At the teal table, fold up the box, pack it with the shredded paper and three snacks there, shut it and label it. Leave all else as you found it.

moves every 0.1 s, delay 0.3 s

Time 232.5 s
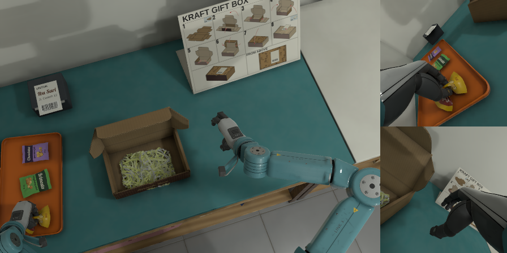C567 R523800375479595522471472592062t515509625i521585625m504585625e612754323 L379828314500600500521500402004t518463625i522443625m504445624e416832256

Lm500505500
Lm500506499
Lm501507499
Lt499494498i500502499m501502498
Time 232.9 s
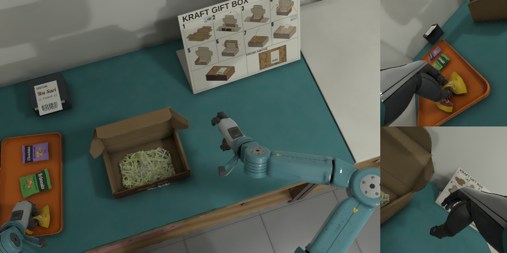C567 R523800375479595522471472592062t515509625i521585625m504585625e612754323 L379828314500600500521500402006t516465625i521441625m504446626e416831256

Lt500489497i500506498m501503498
L500501500t500484495i500509497m500505497
L500495500t500484495
R500500500 L500487500e489493500
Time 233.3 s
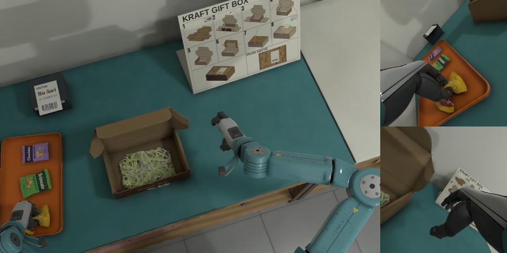C567 R523800375479595522471472592062t515509625i521585625m504585625e612754323 L379828314500600500521500402005t516465625i521442625m504448626e416831256

L500475501e478486498
L500464500e471479499
L500458500e465472497
L500457501e461467493
